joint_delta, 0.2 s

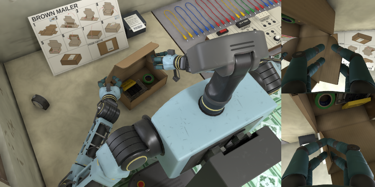R joints 18 53 -51 133 6 -54 -21, 473 -106 150, 77 33 -55, -22 94 26, 0, tips 19 -7 128, 19 4 127, -19 6 129, -19 -8 129. L joints -8 48 -30 133 2 -39 -48, 459 121 141, 80 -40 -44, 42 91 -7, 13, tips 18 14 131, 19 -15 131, -19 -15 131, -19 15 131. Torso joints 758. Base. Camera -136 338 1098, 43 -27 -86, -48 -88 3

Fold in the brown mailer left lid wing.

R500499499500499500500500t500514492i500481488m500477486r500525485 L553543484510588465475503t500503501i500500500m500500500r500491497 B500500500
